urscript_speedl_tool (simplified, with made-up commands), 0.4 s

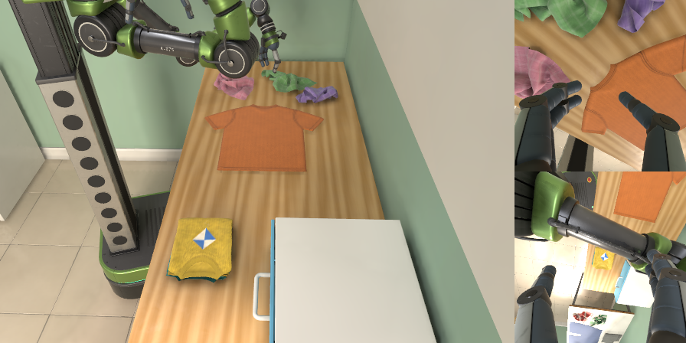R -245 363 973, 0 100 0, 97 0 24, 126, tips 0 -75 146, 12 74 147, -12 74 147. L 44 802 1545, 0 100 0, 55 0 -84, 53, tips 0 36 146, 12 -34 146, -12 -34 146. Base. Camera 1765, -1 67 74, 100 1 0

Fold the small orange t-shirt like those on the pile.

right: speedl(in_tool([0.003, 0.005, 0.000, 0.00, 0.00, 0.00]), a=5)
right: rq_move(0)
right: set_thumb([0.000, 0.000, 0.000])
right: set_index([0.000, 0.000, 0.000])
right: set_middle([0.000, 0.000, 0.000])
left: speedl(in_tool([0.005, 0.000, 0.003, 0.00, 0.00, 0.00]), a=5)
left: rq_move(148)
left: set_thumb([0.000, 0.000, 0.000])
left: set_index([0.000, 0.000, 0.000])
left: set_middle([0.000, 0.000, 0.000])
set_base([0.163, 0.036, -0.492])
